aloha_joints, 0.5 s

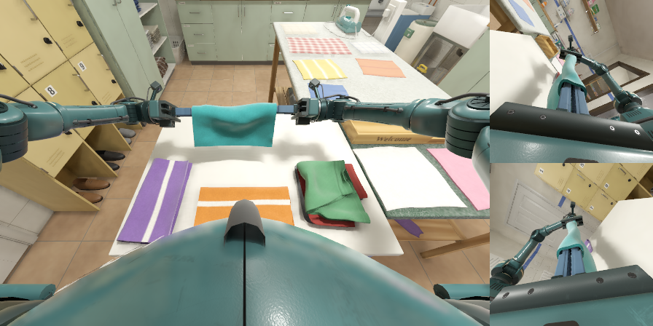R joints 84 32 -120 58 27 70 103, 570 -83 1008, 0 100 1, 71 0 -70, 4. L joints 85 35 -124 54 28 79 103, 564 142 1003, -1 -100 1, -70 2 72, 4. Torso joints 413. Base. Head 0 52. Camera 105 0 1334, 62 0 -78, 0 -100 0
[1.480, 0.616, -2.164, 0.940, 0.492, 1.378, 1.800, 0.04, 1.473, 0.555, -2.086, 1.009, 0.472, 1.221, 1.790, 0.03, 0.413, 0.000, 0.000, 0.000, -0.001, 0.901]

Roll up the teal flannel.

[1.452, 0.595, -2.158, 0.892, 0.492, 1.403, 2.109, 0.01, 1.487, 0.523, -2.170, 0.980, 0.551, 1.252, 2.060, 0.02, 0.414, 0.000, 0.000, 0.000, -0.001, 0.901]
